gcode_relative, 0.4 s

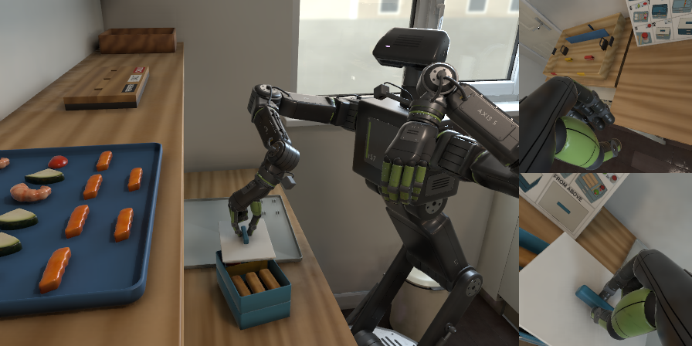R 540 -2 148, 1 0 -100, 98 -19 1, 1, tips 17 36 124, 16 58 125, 7 45 63, -10 43 56, -22 42 50. L 373 335 373, -1 0 -100, -90 -43 1, 18, tips 15 -30 125, 21 -63 125, 5 -63 125, -12 -63 122, -27 -66 109. Base. Camera 939 895 740, -40 -82 -40, -90 44 0

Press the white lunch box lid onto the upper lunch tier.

T1 G91 G1 X20.7 Y49.7 Z1.0 A0.4 B-0.1 C1.5 S0.0
T2 G91 G1 X0.1 Y0.3 Z-0.1
